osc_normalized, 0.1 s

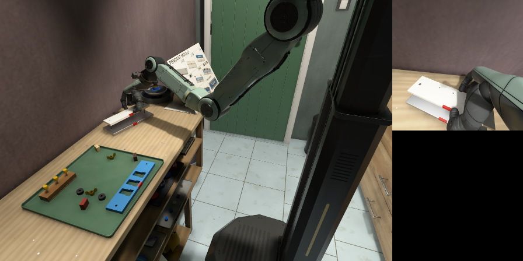R 740 -109 57, 0 38 -92, 95 -29 -12, 30, tips 21 22 133, 21 89 134, 8 54 76, -13 51 68. Base. Camera 65 713 585, 32 -78 -54, -93 -37 -2

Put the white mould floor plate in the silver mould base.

[0.000, 0.000, 0.000, 0.000, 0.000, 0.000, 0.75, 0.000, 0.000, 0.000, 0.000, 0.000, 0.000, 0.000, 0.000, 0.000, 0.000, 0.000, 0.000, 0.000, 0.000, 0.000]
